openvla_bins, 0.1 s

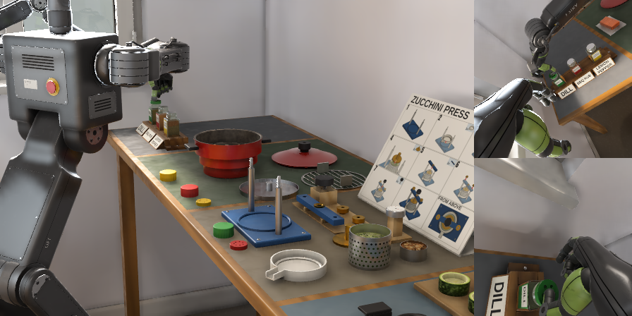R -286 -205 2645, 0 96 27, 13 -27 96, 29, tips 15 17 106, 16 78 107, 7 43 74, -10 40 66, -22 39 59. L -528 -325 2459, 1 96 27, -93 11 -36, 69, tips 15 -5 125, 24 -89 126, 6 -89 125, -10 -40 66, -22 -39 60. Base. Camera 611, -1 -96 -27

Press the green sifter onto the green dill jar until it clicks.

128 128 127 128 128 128 87 128 128 128 128 128 128 128 128 128 128 128 128 128 128 128 128 128 128 128 128 128 183 128 128 128 128 128 128 128 128 128 128 128 128 128 128 128 128 128 128
